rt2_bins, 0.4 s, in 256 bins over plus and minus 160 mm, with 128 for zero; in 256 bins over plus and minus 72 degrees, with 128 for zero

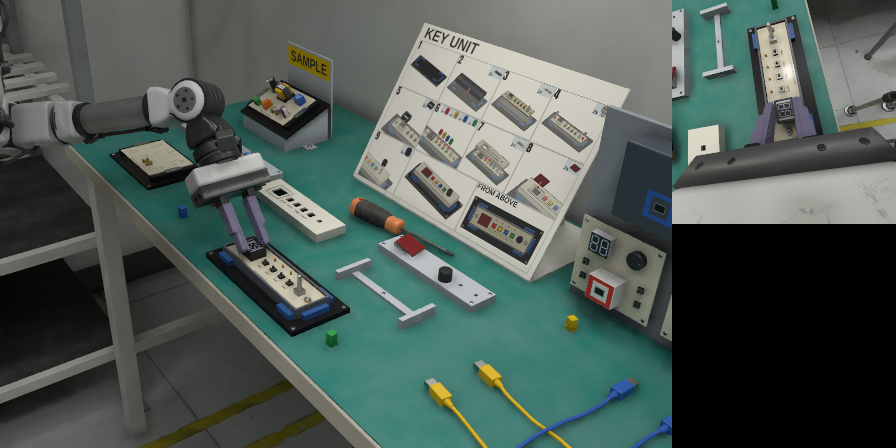R 565 -115 43, 0 -67 -74, -100 0 0, 25. Base. Camera 101 -936 602, 52 70 -49, 81 -59 2

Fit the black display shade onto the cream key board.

0 128 127 129 128 128 128 163 128 128 128
